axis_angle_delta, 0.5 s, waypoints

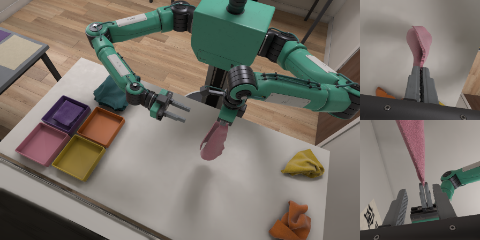R 568 -13 358, -3 100 -9, -100 -3 0, 40. L 562 131 403, 0 -1 -100, -100 0 0, 3. Base. Camera 976 118 1049, -47 -17 -86, -41 91 4

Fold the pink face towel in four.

right position: 0.0 0.0 0.0
left position: 0.0 0.0 0.0; rotation: 0.11 -0.06 0.99 0.2; gripper: 0.3
base: 0.0 0.0 0.0
